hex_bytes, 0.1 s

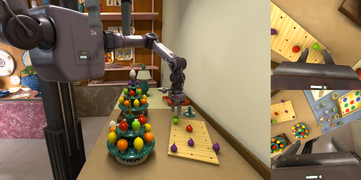R -46 -62 315, 0 100 0, -40 0 -92, 110. L 236 335 752, 0 100 0, -30 1 95, 50. Base. Camera 1290, -1 25 97, 100 2 0

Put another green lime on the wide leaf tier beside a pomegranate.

8008008008008008000008008018808008008008B1800800800
